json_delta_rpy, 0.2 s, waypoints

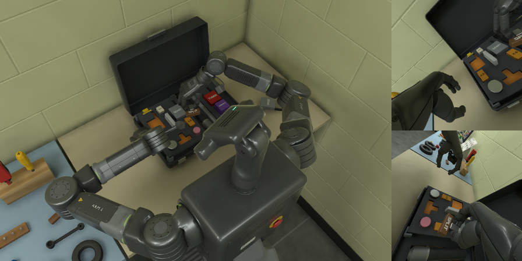R 474 -180 147, -1 -1 -100, 33 94 -1, 13, tips 15 33 124, 23 60 125, 6 60 125, -10 42 56, -22 41 51. L 405 57 152, 0 0 -100, -100 -1 0, 38, tips 15 -20 124, 24 -73 125, 7 -73 125, -10 -40 65, -21 -39 60. Base. Camera -258 328 1268, 46 -33 -82, -59 -81 0

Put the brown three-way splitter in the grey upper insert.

{"right": {"position": {"x": -28.6, "y": 55.6, "z": -14.1}, "rotation": {"roll": 0.0, "pitch": 0.1, "yaw": 12.5}, "grip": 0.00, "thumb": {"thumb_x": 2.3, "thumb_y": 17.4, "thumb_z": -6.6}, "index": {"index_x": -1.4, "index_y": -9.9, "index_z": -3.3}, "middle": {"middle_x": -0.4, "middle_y": -8.5, "middle_z": -3.7}, "ring": {"ring_x": -0.2, "ring_y": 0.2, "ring_z": -0.2}, "little": {"little_x": 0.4, "little_y": 0.0, "little_z": -0.1}}, "left": {"position": {"x": -0.5, "y": -0.1, "z": 0.1}, "grip": 0.39, "thumb": {"thumb_x": -0.1, "thumb_y": -0.5, "thumb_z": 0.0}, "index": {"index_x": 0.5, "index_y": -0.1, "index_z": 0.0}, "middle": {"middle_x": 0.0, "middle_y": 0.8, "middle_z": 0.0}, "ring": {"ring_x": 0.0, "ring_y": 0.0, "ring_z": 0.1}, "little": {"little_x": 0.6, "little_y": 0.2, "little_z": -0.3}}, "base": {"forward": 0.3, "left": 0.2, "turn_left": 0.0}}
